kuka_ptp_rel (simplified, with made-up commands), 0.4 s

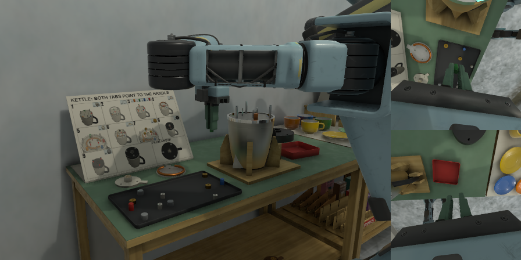R joints 129 69 -80 122 -74 106 -125, 393 -329 297, -1 0 -100, 1 -100 0, 16. L joints 117 45 -87 113 93 -93 -32, 460 194 189, -1 0 -100, -99 17 1, 11. Torso joints 404. Base. Camera -159 874 395, 69 -68 -23, -70 -71 0

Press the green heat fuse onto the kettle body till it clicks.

R: PTP_REL {A1 0.06, A2 -0.01, A3 0.04, A4 -0.01, A5 0.05, A6 0.05, A7 0.02}
L: PTP_REL {A1 5.46, A2 -13.87, A3 2.17, A4 -10.90, A5 4.86, A6 -3.62, A7 3.19}
L: GRIP(7.2)
